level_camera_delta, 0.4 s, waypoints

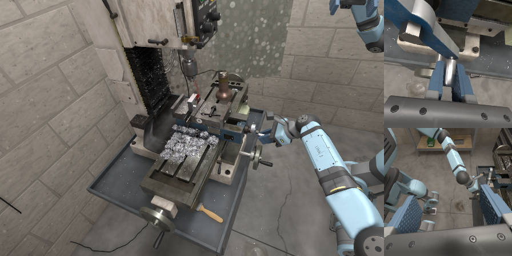R 488 248 731, -30 38 -87, -95 -10 28, 94. L 209 632 554, -69 64 33, 43 0 90, 17. Camera 1540, -9 70 71, 99 13 0

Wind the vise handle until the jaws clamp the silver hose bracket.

R500499499500500500500 L483509463500500500498
